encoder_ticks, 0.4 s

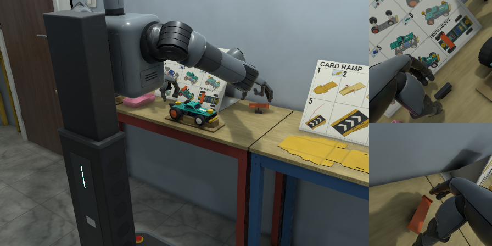R joints 48 34 -58 79 25 -95 109, 657 -210 75, 0 1 -100, 50 -87 -1, 96, tips 17 -13 122, 29 106 123, 6 107 124, -13 40 67. L joints 76 74 -120 123 2 -40 108, 498 171 57, 5 -1 -100, -97 22 -5, 46, tips 17 -16 123, 26 -78 125, 6 -78 125, -13 -41 67. Torso joints 692. Base. Camera -785 -938 673, 71 57 -41, 61 -79 -4
2597,2439,1387,2951,2328,964,3285,96,17,-13,122,29,106,123,6,107,124,-13,40,67,2911,2888,680,3446,2067,1590,3282,46,17,-16,123,26,-78,125,6,-78,125,-13,-41,67,692,0,0,2048

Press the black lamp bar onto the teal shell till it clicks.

2596,2438,1386,2948,2327,967,3286,96,17,-13,122,29,106,123,6,107,124,-13,40,67,2895,2849,695,3459,2110,1463,3358,46,17,-15,123,27,-78,125,6,-78,125,-13,-41,67,694,0,0,2048
